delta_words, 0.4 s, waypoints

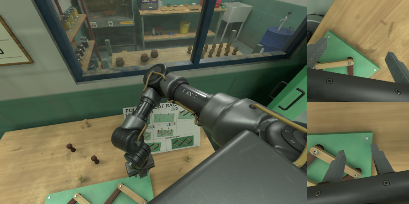R -54 669 187, 0 100 0, 93 0 37, 47. L -530 607 -77, 0 100 0, -63 0 78, 110. Base. Camera 769, 0 72 69, 100 0 0

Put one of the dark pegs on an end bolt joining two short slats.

R right 90 away 43 cw 31 L right 1 up 1 tipaway 0 B500500500
